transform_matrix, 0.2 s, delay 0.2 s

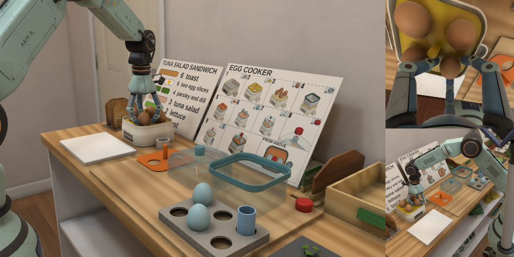R 493 265 90, 1 2 -100, -30 -95 -2, 47, tips 0 -32 147, 29 16 147, -26 16 146. Base. Camera -43 -716 395, 58 76 -30, 80 -60 0
matrix: 0.955 -0.297 0.007 0.493 -0.297 -0.955 0.022 0.265 0.000 -0.024 -1.000 0.090; gripper: 0.047; thumb: 0.000 -0.032 0.147; index: 0.029 0.016 0.147; middle: -0.026 0.016 0.146
base: 0.000 0.000 0.000

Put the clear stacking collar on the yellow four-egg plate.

matrix: 0.955 -0.297 0.008 0.493 -0.297 -0.954 0.022 0.265 0.001 -0.024 -1.000 0.098; gripper: 0.051; thumb: 0.000 -0.033 0.147; index: 0.029 0.017 0.146; middle: -0.028 0.017 0.146
